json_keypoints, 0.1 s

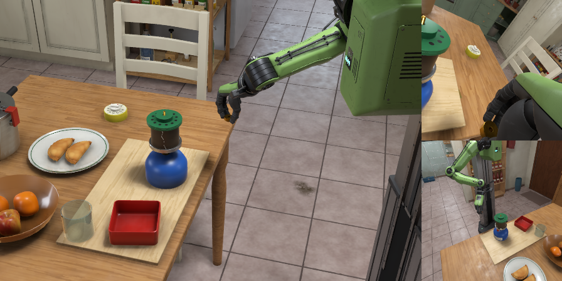R 311 -435 197, 2 -7 -100, 50 -86 7, 19, tips 14 29 124, 23 63 125, 6 63 125, -10 43 55. Base. Camera 483 984 1086, -7 -82 -56, -100 8 1
{"arm": {"points": [308.6, -426.0, 317.1, 300.9, -417.8, 196.1, 320.3, -451.5, 198.8], "thumb": [14.3, 29.3, 123.8], "index": [23.4, 63.2, 124.6], "middle": [6.0, 63.4, 125.4], "ring": [-9.8, 43.3, 55.3]}, "base": [0.0, 0.0, 0.000]}

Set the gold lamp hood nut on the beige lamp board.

{"arm": {"points": [309.0, -424.5, 293.9, 305.5, -423.5, 173.3, 317.5, -444.3, 175.2], "thumb": [14.4, 36.7, 121.8], "index": [22.5, 59.6, 123.8], "middle": [5.7, 58.5, 123.4], "ring": [-9.8, 43.3, 55.2]}, "base": [0.2, 0.0, 0.000]}
